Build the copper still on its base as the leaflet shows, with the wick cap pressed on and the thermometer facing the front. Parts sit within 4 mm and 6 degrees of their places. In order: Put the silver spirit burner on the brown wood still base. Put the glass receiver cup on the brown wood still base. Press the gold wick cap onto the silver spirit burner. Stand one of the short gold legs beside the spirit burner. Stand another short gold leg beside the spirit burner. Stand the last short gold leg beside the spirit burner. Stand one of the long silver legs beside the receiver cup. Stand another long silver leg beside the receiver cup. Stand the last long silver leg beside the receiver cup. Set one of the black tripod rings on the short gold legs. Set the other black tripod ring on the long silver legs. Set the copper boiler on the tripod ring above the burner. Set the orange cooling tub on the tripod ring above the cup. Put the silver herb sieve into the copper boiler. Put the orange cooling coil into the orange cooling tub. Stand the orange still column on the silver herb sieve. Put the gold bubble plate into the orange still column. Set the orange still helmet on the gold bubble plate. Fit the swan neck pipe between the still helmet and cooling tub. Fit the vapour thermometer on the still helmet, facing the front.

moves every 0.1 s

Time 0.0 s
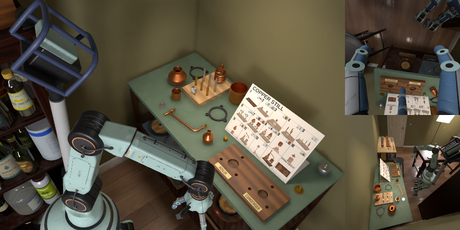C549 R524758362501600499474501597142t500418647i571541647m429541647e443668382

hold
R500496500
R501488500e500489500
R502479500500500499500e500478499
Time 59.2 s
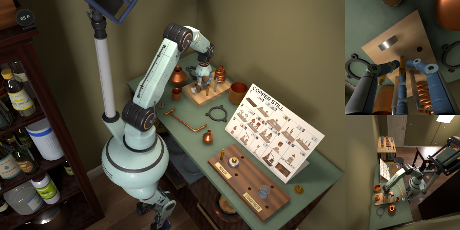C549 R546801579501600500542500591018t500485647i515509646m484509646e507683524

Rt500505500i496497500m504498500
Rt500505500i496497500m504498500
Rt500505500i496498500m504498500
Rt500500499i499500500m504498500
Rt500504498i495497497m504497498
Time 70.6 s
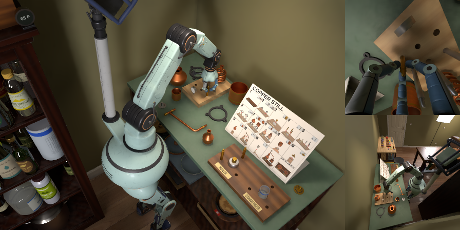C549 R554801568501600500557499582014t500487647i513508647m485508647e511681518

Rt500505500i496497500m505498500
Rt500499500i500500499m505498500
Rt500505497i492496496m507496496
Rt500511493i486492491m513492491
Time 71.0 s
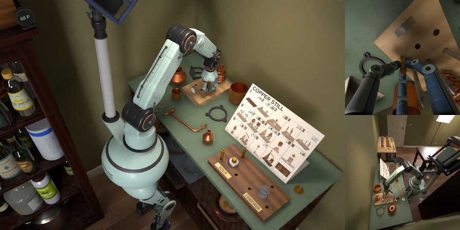C549 R554801568501600500557499582011t500488647i513507647m488507648e511681518

Rt500512494i485492492
Ri486492492
R500498500
R500491500m512493493
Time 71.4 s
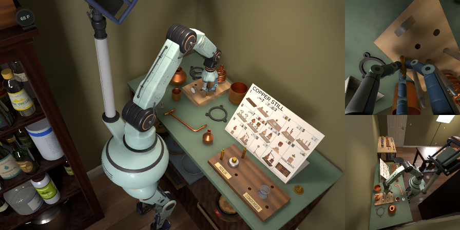C549 R554801568501600500557499582008t500490646i511506646m489507646e511681518

R500483499
R500474497
R501469493i485492491m513492492
R504472477500501501500t500512493i484491490m514491491
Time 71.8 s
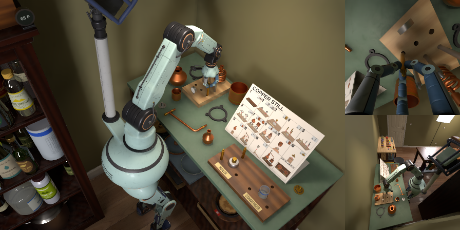C549 R554791566501600501557499582008t500490646i511506646m489507646e507676514

R507478459500502501500t500514493i482490489m516490490
R509484450t500514492i481489488m517490489
R510489447499501500500
R510492447499502500500
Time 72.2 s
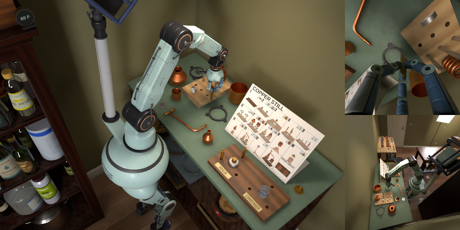C549 R558783546501600501559499581008t500490646i511506646m489507646e505668501

R510493447499502500500
R509494447499502500500
R509495447499502500500
R509495447499502500500
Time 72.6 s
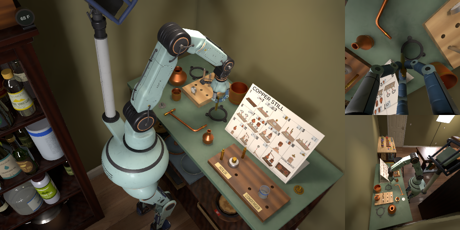C549 R562781526501600501561499579008t500490646i511506646m489507646e503663490

R510495446499502500500
R510495446499502500500
R510495446499502500500
R510495447499502500500
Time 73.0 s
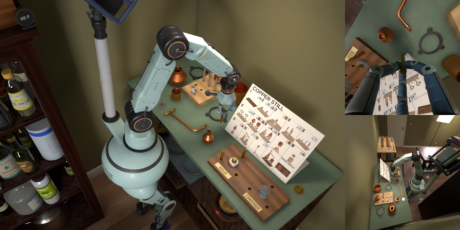C549 R567779500501600501564499577008t500490646i511506646m489507646e501661481

R510495447499502500500
R510495447499502500500
R510496447
R510497446499502500500
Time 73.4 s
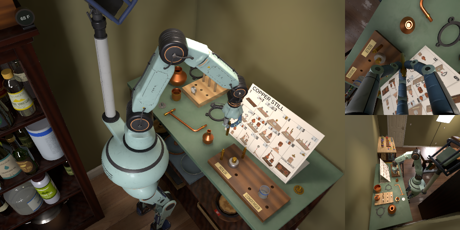C549 R572776476501600501565499576008t500490646i511506646m489507646e502661474

R510497446
R511499446499502500500
R510504447499502500500
R510511448499502500500
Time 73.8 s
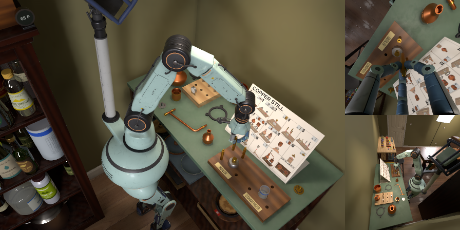C549 R575776456501600501568499574008t500490646i511506646m489507646e507662466

R510517451
R508524461499501499500
R506529472
R503528484499501500500
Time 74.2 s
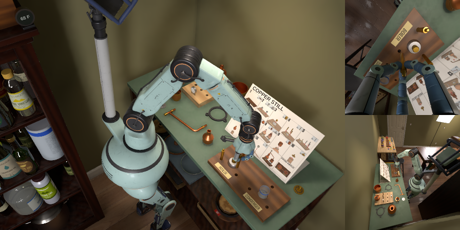C549 R579785437501600500569499572008t500490646i511506646m489507646e515668458

R502523493499501500500
R501513498m517489489
hold
hold
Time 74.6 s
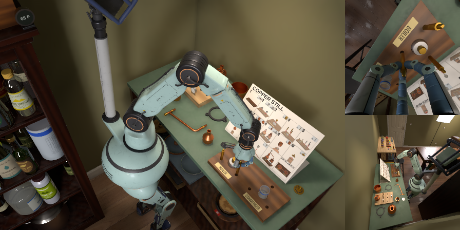C549 R580793434501600500570500572008t500490646i511506646m489507646e519671456

hold
R500501499
R499502498502500499500
R498503498503500498500
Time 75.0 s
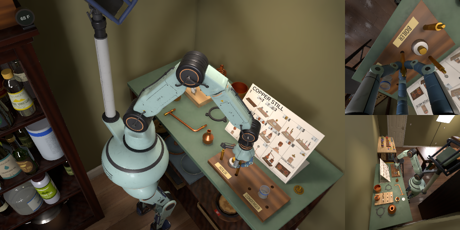C549 R580793434501600501570499572008t500490646i511506646m489507646e519671456

R499503499
R500504500
R500505500
R499505500
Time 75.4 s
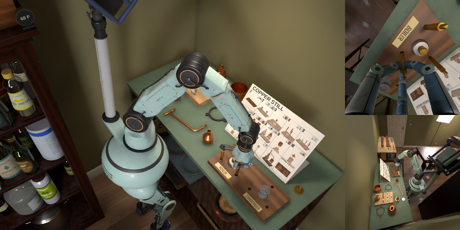C549 R580795433503600502569497572008t500490646i511506646m489507646e520672455

R499505500
R500505500
R500505500
R500504500
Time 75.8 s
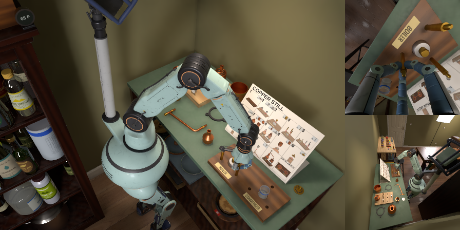C549 R579797433503600502569497572008t500490646i511506646m489507646e521672455

R500504500
R500505500
R500505500
R500505500
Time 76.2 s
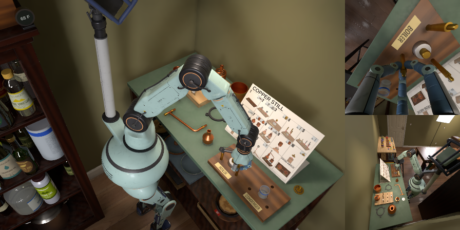C549 R579800433502600502569497572008t500490646i511506646m489507646e522673454

R500504500
R500503500
hold
R500501500
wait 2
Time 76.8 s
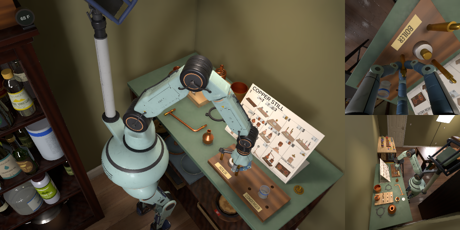C549 R579801433503600502569497572008t500490646i511506646m489507646e523674454

Rt500507497i490494495m509494495
R500500500t500500501i499500500m501500500
R500499500t500498500i502501500m498501500
R500498500t500496500i503502500m497502500
R500491500t500488499i509505499m491505499
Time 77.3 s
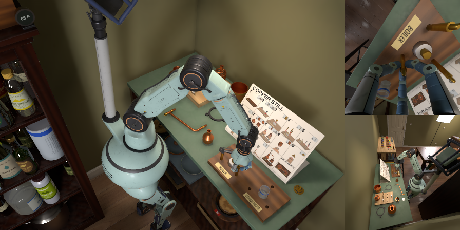C549 R579800433503600502569497572013t500487647i513508647m486508646e523674454

R500482500t500482500i514508500m485508500
R500472502t500486500i511506500m489506500
R499467508
R496472525
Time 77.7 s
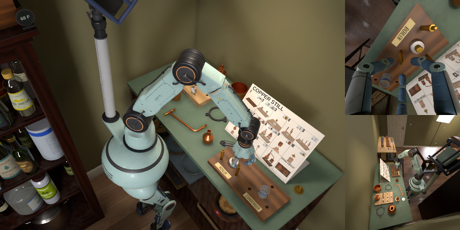C549 R579789435503600502570497572042t500471646i525514646m474515646e516669457

R493481542
R492487551
R491491553500500501500
R491495554
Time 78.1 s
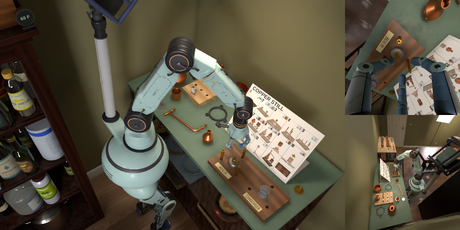C549 R575782458503600501570497572044t500470646i526515646m474515646e509664467

R491496553
R491497553
R491498553
R492497554500500500500
